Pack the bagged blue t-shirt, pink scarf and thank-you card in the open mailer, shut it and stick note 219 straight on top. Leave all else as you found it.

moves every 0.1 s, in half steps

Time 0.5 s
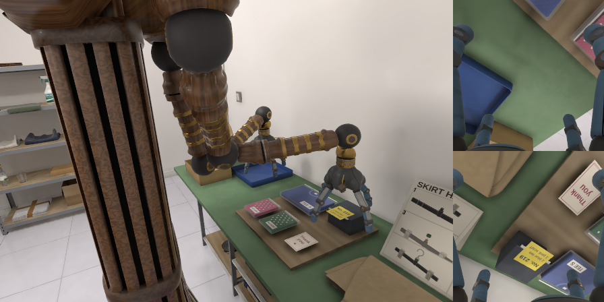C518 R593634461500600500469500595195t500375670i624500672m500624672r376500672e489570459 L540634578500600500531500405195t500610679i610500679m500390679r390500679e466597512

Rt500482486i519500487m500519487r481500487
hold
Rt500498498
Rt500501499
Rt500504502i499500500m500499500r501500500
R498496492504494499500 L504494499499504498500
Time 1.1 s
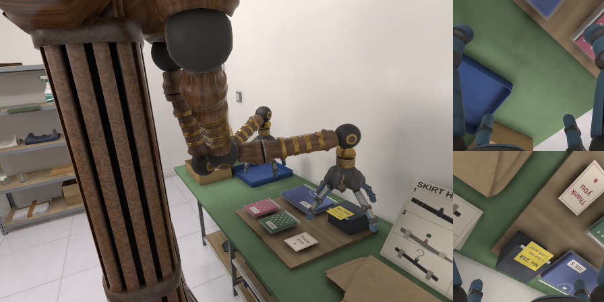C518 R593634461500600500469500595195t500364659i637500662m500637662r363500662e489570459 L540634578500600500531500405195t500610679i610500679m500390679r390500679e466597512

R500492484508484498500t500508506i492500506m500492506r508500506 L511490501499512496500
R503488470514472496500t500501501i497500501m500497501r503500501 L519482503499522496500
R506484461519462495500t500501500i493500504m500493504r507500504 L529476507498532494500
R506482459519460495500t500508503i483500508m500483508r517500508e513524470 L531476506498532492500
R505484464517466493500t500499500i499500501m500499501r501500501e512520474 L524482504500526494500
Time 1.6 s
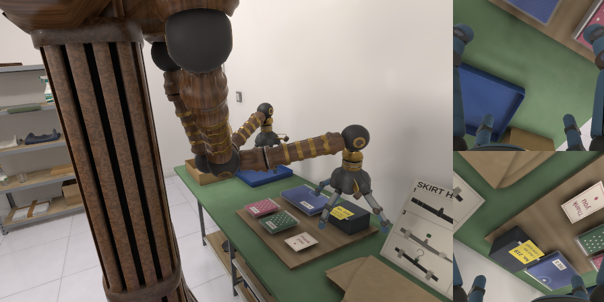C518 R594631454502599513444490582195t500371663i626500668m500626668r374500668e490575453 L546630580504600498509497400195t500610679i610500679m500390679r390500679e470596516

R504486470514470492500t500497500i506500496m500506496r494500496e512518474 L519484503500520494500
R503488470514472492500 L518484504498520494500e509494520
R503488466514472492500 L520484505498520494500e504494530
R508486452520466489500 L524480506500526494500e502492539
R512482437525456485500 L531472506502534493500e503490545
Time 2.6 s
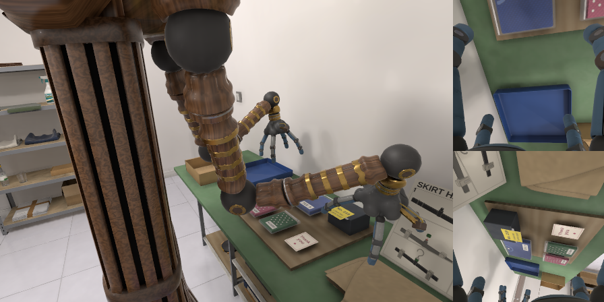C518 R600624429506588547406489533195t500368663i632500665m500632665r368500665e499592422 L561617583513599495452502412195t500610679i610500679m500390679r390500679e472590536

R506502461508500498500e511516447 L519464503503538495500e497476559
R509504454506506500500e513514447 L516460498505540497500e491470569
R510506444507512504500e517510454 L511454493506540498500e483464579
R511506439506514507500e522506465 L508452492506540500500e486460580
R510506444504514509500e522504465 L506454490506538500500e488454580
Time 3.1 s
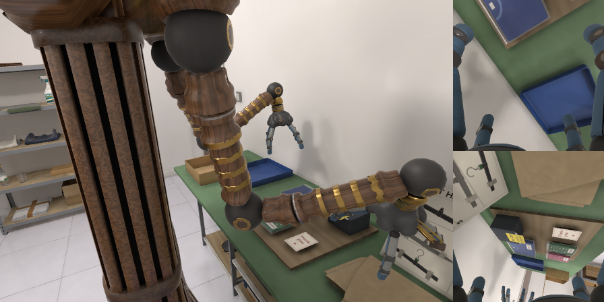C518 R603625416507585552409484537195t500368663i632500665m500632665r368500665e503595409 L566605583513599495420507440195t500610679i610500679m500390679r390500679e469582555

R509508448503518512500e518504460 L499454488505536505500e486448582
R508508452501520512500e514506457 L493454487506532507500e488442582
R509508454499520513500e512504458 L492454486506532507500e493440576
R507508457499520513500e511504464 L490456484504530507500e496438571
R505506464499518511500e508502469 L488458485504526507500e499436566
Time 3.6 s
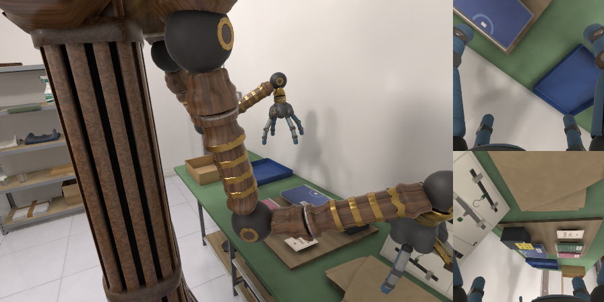C518 R606627403505585552419473552195t500368663i632500665m500632665r368500665e507596397 L564594580506600499405505469195t500610679i610500679m500390679r390500679e465567576

R503504470498516509500e507502473 L485460483504524509500e502434562
R503504470498514509500e508500475 L485460483504524509500e505434557
R503504472498514509500e510500475 L486464485503522510500e508440546
R504502474498514509500e508500477 L486470487502518508500e510450537
R503502479498512507500e507500480 L489474488502516506500e508456529
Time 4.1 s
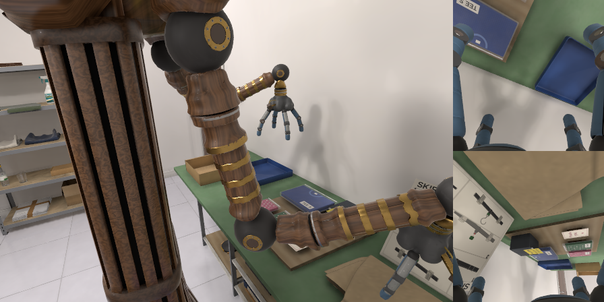C518 R607629396504587549430467564195t500368663i632500665m500632665r368500665e508597390 L560585577498600503401498489195t500610679i610500679m500390679r390500679e465551589

R503502479500512506500e507500480 L489474488502514506500e509458527
R501502479500512506500e507498480 L489478490502512506500e510460524
R501502479498510507500e509498479 L492484492501510504500e509466518
R501500481498510507500e509498479 L494486493501510504500e507468517
R501500481498510507500e509498481 L497488495501508502500e507468517
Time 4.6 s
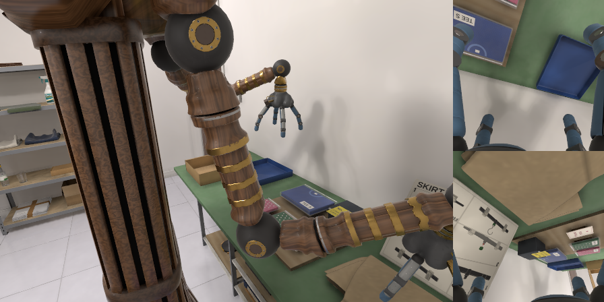C518 R608629391503588547440464571195t500368663i632500665m500632665r368500665e509597384 L558580575494600505400494501195t500610679i610500679m500390679r390500679e465541595

R501502481498510507500e509498481 L497490495499510502500e506470515
R501502481498510507500e509498479 L497488497499512502500e506468515
R501500481498510507500e507498478 L497488497499512502500e506468515
R501500481498510507500e508496477 L498488499501512502500e504468514
R501500481498510507500e508496477 L499488498500514500500e504466514
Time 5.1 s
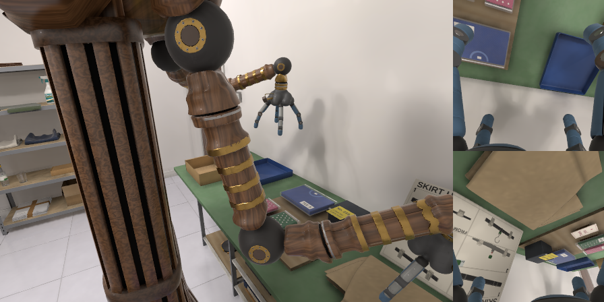C518 R608630386501589545449462577195t500368663i632500665m500632665r368500665e510596378 L557578575492600506401491512195t500610679i610500679m500390679r390500679e466532600

R501498481498510507500e508496475 L501488498498518499500e502460516
R501498479498510507500e509496473 L502488499498520499500e503454518
R501500479496510507500e509496471 L504488501498522499500e505452517
R500500477496512509500e510496468 L506488500498524499500e504450515
R502498475496512509500e511494462 L508488500496526499500e504444515
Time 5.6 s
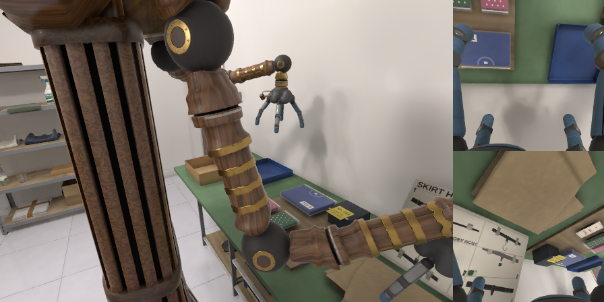C518 R609630381499591542461461583195t500368663i632500665m500632665r368500665e511595371 L559575575494600505405492531195t500610679i610500679m500390679r390500679e465520605

R503496470494514510500e512490458 L509486502496530499500e504440515
R502498468494514510500e511490456 L509486502497532497500e504444514
R502496468495514512500e513488449 L506486500497534497500e502462508
R501494458491518515500e518480433 L506482500495540497500e503480503
R503492448488520518500e520472418 L508480500495544497500e504486501
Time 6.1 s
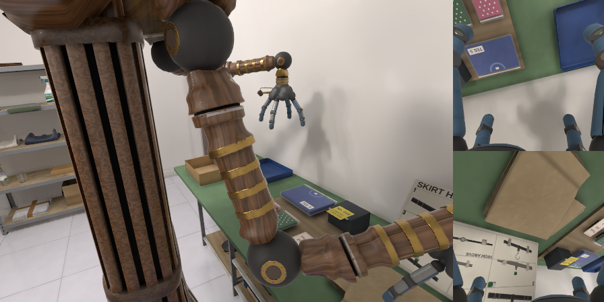C518 R610630373495593537475463590195t500368663i632500665m500632665r368500665e514592358 L561573576496600504418495557195t500610679i610500679m500390679r390500679e465508608

R503490439486520518500e524464409 L510478497495548497500e507484502
R503486427480518520500e530452395 L507474496497558497500
R503486418478516518500e534442392 L507470496498564499500
R504496429479512514500e528450416 L505470495498558499500
R508512444479510506500e516464444 L502474493498550499500
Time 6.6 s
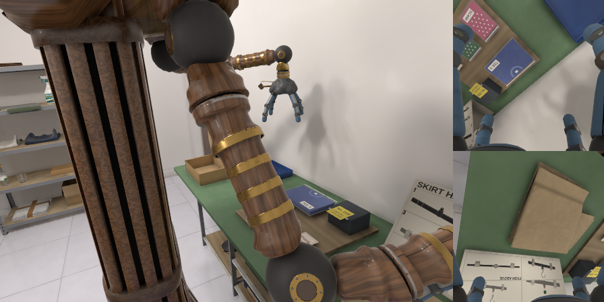C518 R611628352483596520498479598195t500368663i632500665m500632665r368500665e520580333 L564565575499600501462499593195t500610679i610500679m500390679r390500679e466502608

R512536460474516496500e501484471 L499480496500542500500
R515552469473520491500e489502497 L499482498500534500500
R513550480478518487500e487512512 L499488498499524498500
R510536489485512490500 L498492499499516498500
R503518497492506494500
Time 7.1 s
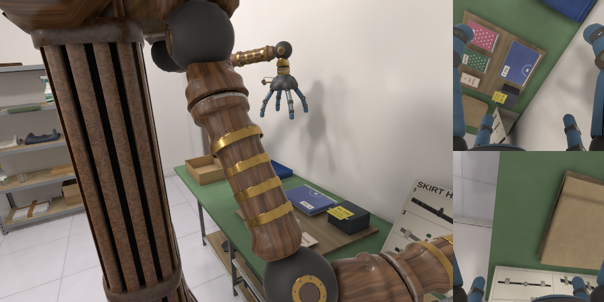C518 R614638344490599503512498599195t500368663i632500665m500632665r368500665e518580330 L565562574500600500490500599195t500610679i610500679m500390679r390500679e466499609

hold
hold
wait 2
L498498499
R496498499 L496496499
hold
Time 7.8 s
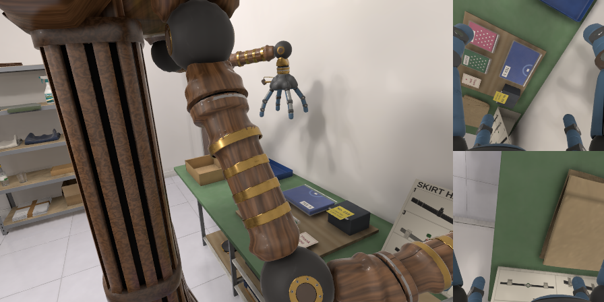C518 R614640344491600501514500599195t500368663i632500665m500632665r368500665e517581331 L564561574500600500491500600195t500610679i610500679m500390679r390500679e466499609

hold
hold
B500501501
B499505503
B498512508
B496521514
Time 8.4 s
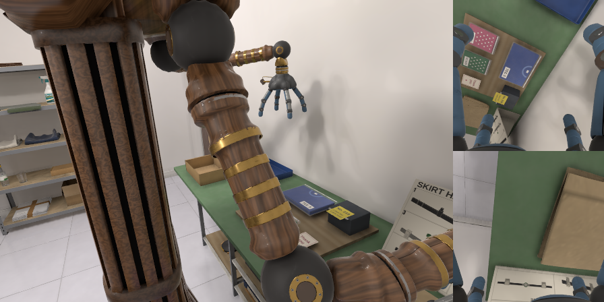C518 R615640346491600501513500599195t500368663i632500665m500632665r368500665e517581334 L563561576500600501491499600195t500610679i610500679m500390679r390500679e463499611

B494529519
L492502508498500501500 B493536524
B491542528
B490548532
B489553535
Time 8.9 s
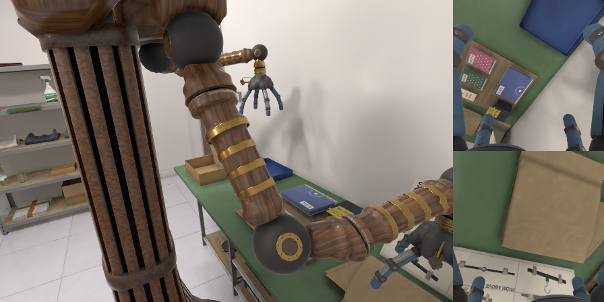C518 R611640382491600500503500600195t500368663i632500665m500632665r368500665e516581359 L537561606500600500481500598195t500610679i610500679m500390679r390500679e435499630

B488557539
B487560541
B486563543
B486565544
B485565545
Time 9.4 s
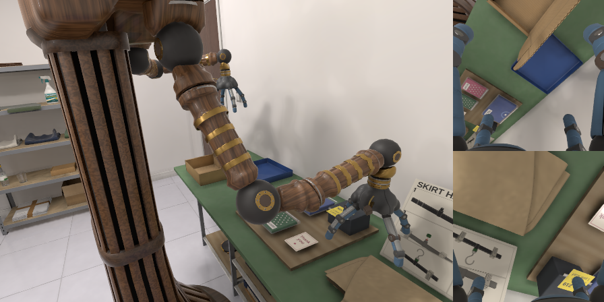C518 R599640437491600499487500599195t500368663i632500665m500632665r368500665e509581399 L491561646500600500466500594195t500610679i610500679m500390679r390500679e387499654

B485565544
B486564543
B487561542
B488557540
B489554537
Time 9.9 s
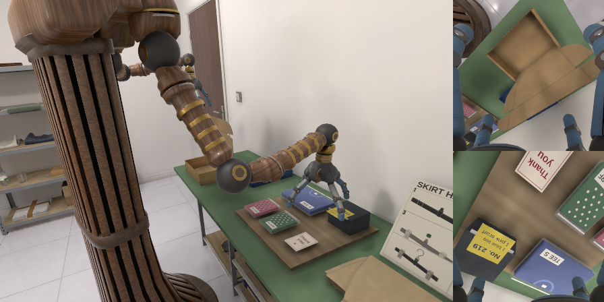C518 R578639491492600497471500596195t500368663i632500665m500632665r368500665e495581439 L437561680500600500451500587195t500610679i610500679m500390679r390500679e334499670

B490549533
B491543529
B492537525
B494531521
B495523516
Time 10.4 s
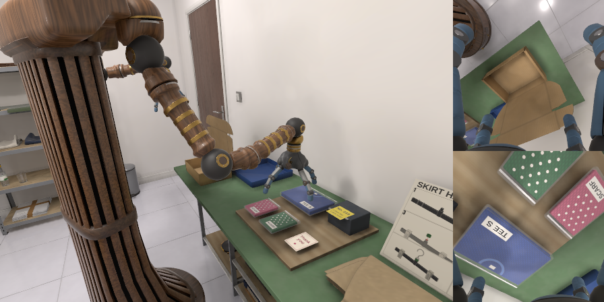C518 R561639522492600496462500592195t500368663i632500665m500632665r368500665e483581463 L402561696500600500442500582195t500610679i610500679m500390679r390500679e298499677

B497515510
B499507505
hold
hold
hold
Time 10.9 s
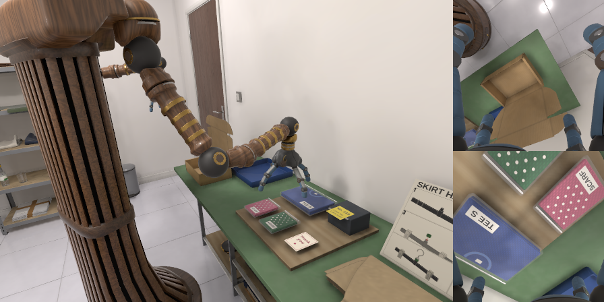C518 R556640530492600496459500591195t500368663i632500665m500632665r368500665e480580468 L393561700500600500440500580195t500610679i610500679m500390679r390500679e291499678

hold
hold
R518496506 L495526497
R540498510 L498554494
R551500512 L502564493
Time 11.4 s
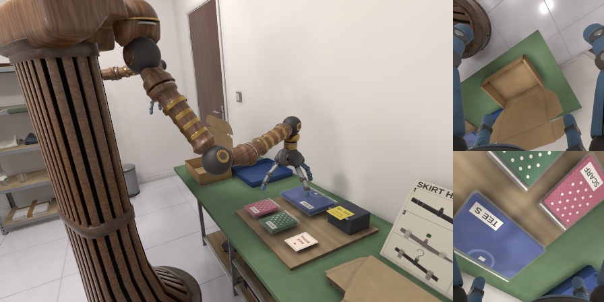C518 R559639531492600496459500591195t500368663i632500665m500632665r368500665e484578469 L392565699500600500440500580195t500610679i610500679m500390679r390500679e291503677

R551500513 L502560493
R551498512 L500558494e505528497
R549496512 L498558492e501524496
R544496511 L498558492
R540496510 L498558494
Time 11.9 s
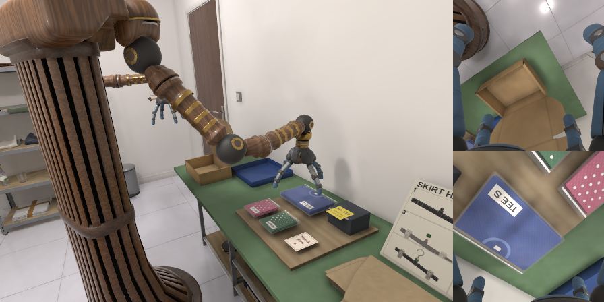C518 R574640535491600496459500591195t500368663i632500665m500632665r368500665e497570474 L393584698500600500440500580195t500610679i610500679m500390679r390500679e291511675

R524498506 L498560494
L498560494
R499498498 L498558494
L498552492
L498530494
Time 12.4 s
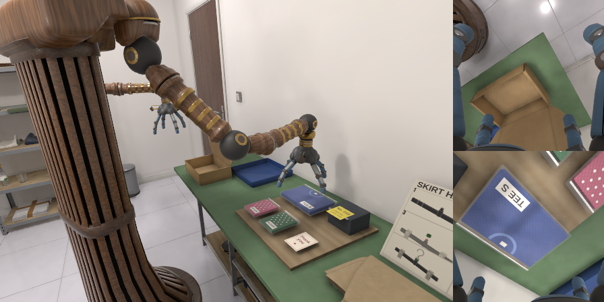C518 R578639536492600496460500591195t500368663i632500665m500632665r368500665e499569475 L393600697500600500440500580195t500610679i610500679m500390679r390500679e292521673

L498510499
hold
hold
R502526501
R506554507
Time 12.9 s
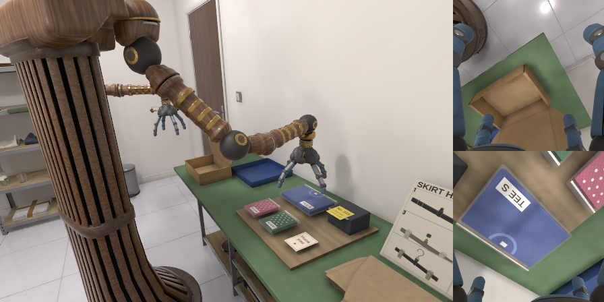C518 R578642536492600497460500591195t500368663i632500665m500632665r368500665e499569476 L393601696500600500440500580195t500610679i610500679m500390679r390500679e292521673

R507570511 L499498498
R509572510
R506562507
R502546501
R500536500
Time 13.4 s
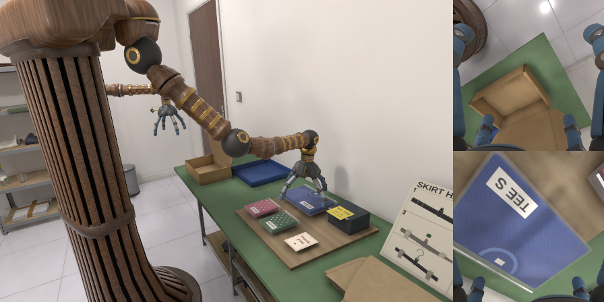C518 R580659538491600496460500591195t500368663i632500665m500632665r368500665e501569483 L393601697500600500440500580195t500610679i610500679m500390679r390500679e292521673

R498532499
R498518499
R498506499
hold
Rt500504503i497500502m500497502r503500502
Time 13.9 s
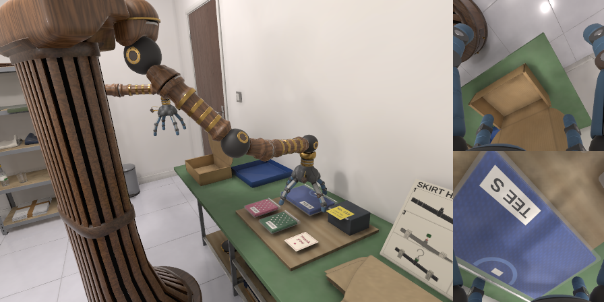C518 R580664538492600497460500591195t500368663i632500665m500632665r368500665e500570485 L393601696500600500440500580195t500610679i610500679m500390679r390500679e292521673

Rt500509507i491500506m500491506r509500506
Rt500512509i488500508m500488508r512500508
Rt500511508i488500508m500488508r512500508
Rt500503502i488500508m500501499r512500508
Rt500502500i495500502m500491504r505500502
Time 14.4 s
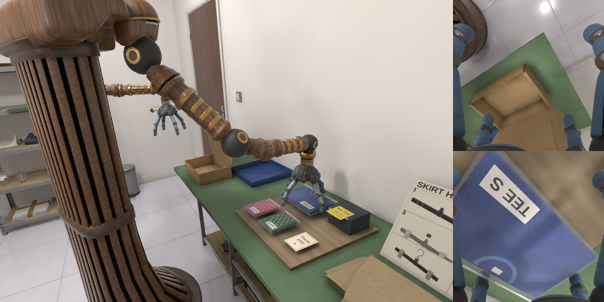C518 R580664538492600497460500591195t500377672i619500673m500625670r380500673e500570485 L393601696500600500440500580195t500610679i610500679m500390679r390500679e292521673

Rt500512504i482500505m500475509r518500506
R498500499t500523507i468500506m499460512r533500508
Rt500526508i467500506m498458512r536500508
Ri477500503r533500507
Ri490500501m492464510r530499507
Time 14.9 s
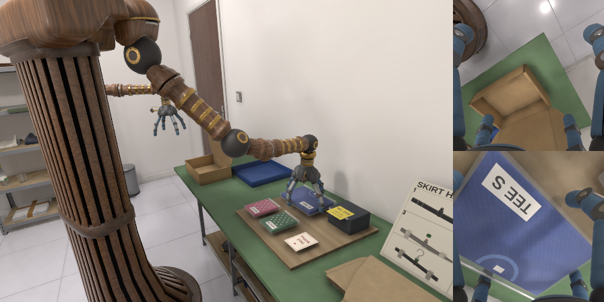C518 R580664539492600497460500591195t500382672i583500682m506617673r388501675e500570485 L393601696500600500440500580195t500610679i610500679m500390679r390500679e292521673

Rt501518505i502500500m490471508r525498506
Rt501511504i512500499m489480506r518497505
Rt501505501i520500497m489491503r510497503
Rt501501500i523500495m491498501r504498501
Rt501498499i521500495m495503499r500499500
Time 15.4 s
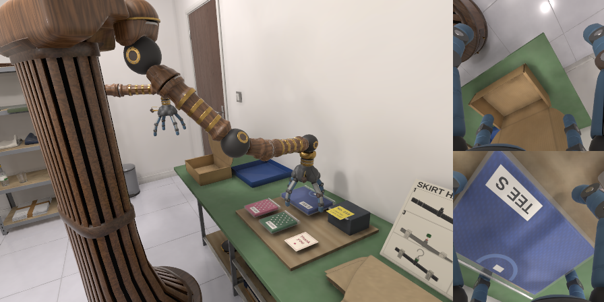C518 R580664539492600497459500591195t500384673i597500680m499612675r388499675e500570485 L393601696500600500440500580195t500610679i610500679m500390679r390500679e292521673

Rt501497499i517500495m498506498r497500499
Rt501502502i498500501m501493503r509500504
Rt500514507i495500503m503489506r509501505
Rt500515507i488500504m503483506r514501505
Rt500515506i493500502m500485505r511501503
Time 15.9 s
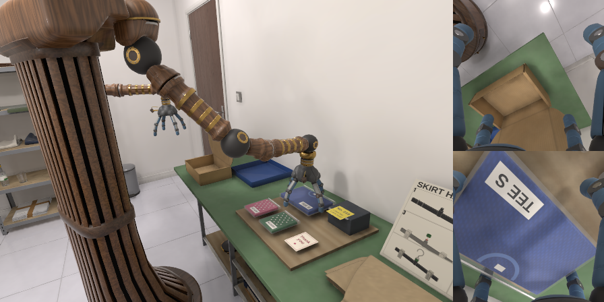C518 R580664538492600496460500591195t500384675i603500679m500615675r391500677e500570485 L393601696500600500440500580195t500610679i610500679m500390679r390500679e292521673

hold
Rt500513505r508499502
Ri501500499m498486504
hold
hold
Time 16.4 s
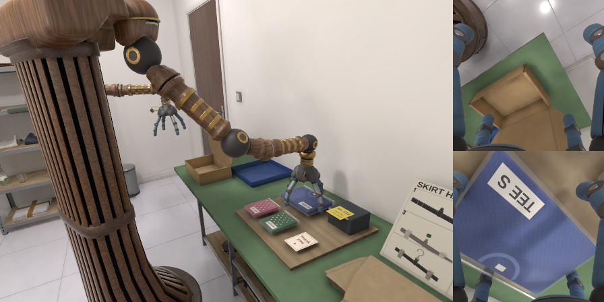C518 R580664538492600496460501591195t500386676i599500680m501613675r392501677e500570485 L393601696500600500440500580195t500610679i610500679m500390679r390500679e292521673

R498476499i501500500e506492492
R492454502t500510503m498489504e504494482
R470452512502500499500r507499502
R441464526
R419478538
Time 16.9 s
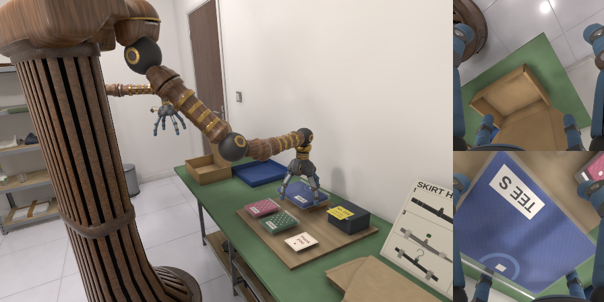C518 R574655541493600496459500591195t500388676i601500679m501612676r392501677e496573480 L393601696500600500440500580195t500610679i610500679m500390679r390500679e292521673

R406486543
R399490547
R399490547500498500500e446536506
R398486543e446534506
R399484541e445532510
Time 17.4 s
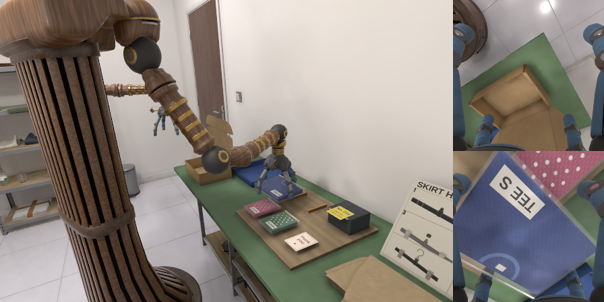C518 R547652554494600497459501591195t500388676i601500679m501612676r392501677e479584480 L393601697500600500440500580195t500610679i610500679m500390679r390500679e292521673

R399482541501500502500e444530515
R400482543500500500500e445528519
R400480543e445526521
R400478543e448522524
R402476542501500502500e451520525
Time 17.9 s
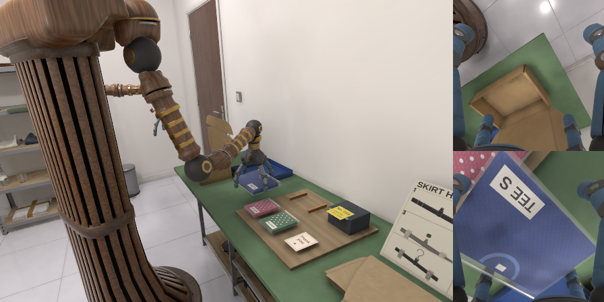C518 R520647566495600497459500591195t500389676i601500679m501611676r392501677e462592485 L393601697500600500440500580195t500610679i610500679m500390679r390500679e292521673

R404476544e453518527
R405476548500498500500e460514529
R406478552
R409478555500500500500
R411478556
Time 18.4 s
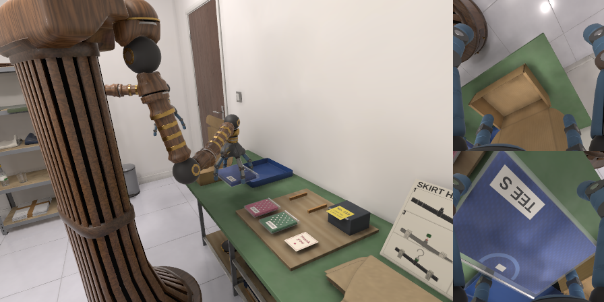C518 R494640581496600497459501591195t500389676i601500679m501611676r392501677e450596493 L393601697500600500440500580195t500610679i610500679m500390679r390500679e292521673

R418482557e514496523
R426486559502498499500e555486514
R435488560e575480518
R440490561e578476529
R442490563502500501500e579470541
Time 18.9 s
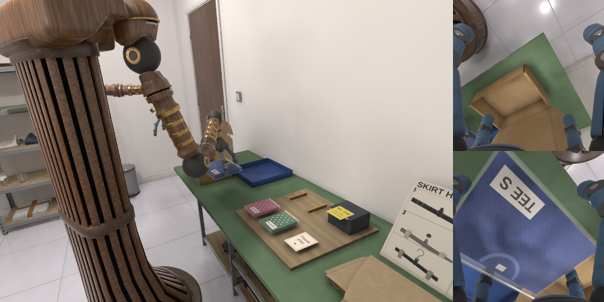C518 R474637598497600497459501591195t500389676i601500679m501611676r392501677e462593500 L393601697500600500440500580195t500610679i610500679m500390679r390500679e292521673

R447494566e580464551
R450496571e580458562
R454498576e578452575
R453500581e575444588
R454502586504498501500e568434600
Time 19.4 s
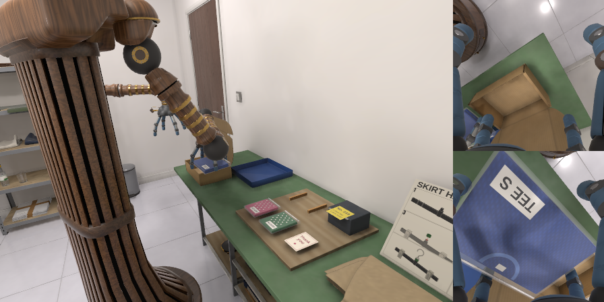C518 R460637618497600497459502591195t500389677i601500679m501611676r392501677e482581519 L393602697500600500440500580195t500610679i610500679m500390679r390500679e292521673

R457504594e543436607
R460508599504500501500e508450608
R464512600e484462604
R467514602e473464600
R471514601504500499500
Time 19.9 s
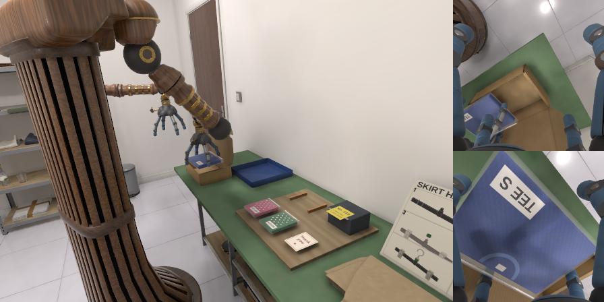C518 R449640645497600497458502591195t500389677i601500679m501611676r392501677e484568548 L393602697500600500440500580195t500610679i610500679m500390679r390500679e292521673

R474512592
R478510574e456476569
R488504549
R497500519
hold
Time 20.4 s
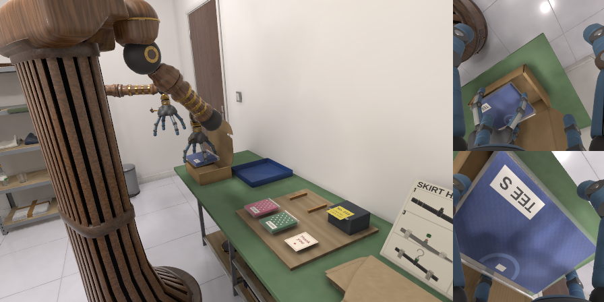C518 R443643662498600497458501591195t500389677i601500679m501611676r392501677e475562564 L393602697500600500440500580195t500610679i610500679m500390679r390500679e292521673

R503496497
hold
R506506500502500499500
R516526506
R518544506
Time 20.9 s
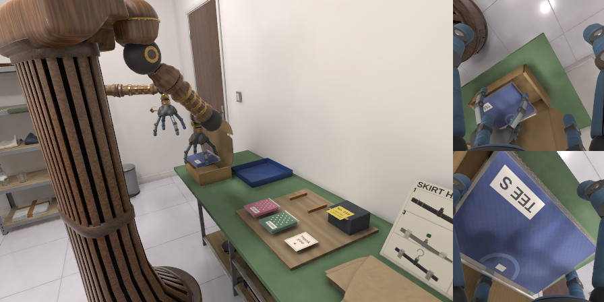C518 R444645663498600499458500591195t500389677i601500679m501611676r392501677e474562564 L393601697500600500440500580195t500610679i610500679m500390679r390500679e292521673

R511556501
R503562497502498499500
R501564498
R499558498
R499546496
